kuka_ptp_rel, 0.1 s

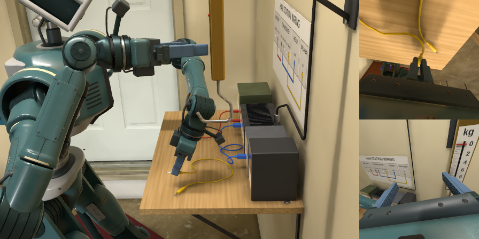R joints 29 70 23 135 -104 63 17, 417 -293 467, 93 37 -7, 37 -91 17, 110. L joints 90 1 -104 84 -66 81 74, 342 -64 57, -38 2 -92, -5 -100 0, 8. Torso joints 411. Base. Camera 468 -1054 655, -10 91 -40, 99 8 -6

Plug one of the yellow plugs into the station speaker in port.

R: PTP_REL {A1 0.04, A2 0.04, A3 -0.05, A4 0.01, A5 -0.01, A6 -0.02, A7 0.05}
L: PTP_REL {A1 0.17, A2 -2.91, A3 -0.17, A4 -3.63, A5 -1.52, A6 3.62, A7 -10.38}
L: GRIP(0.0)
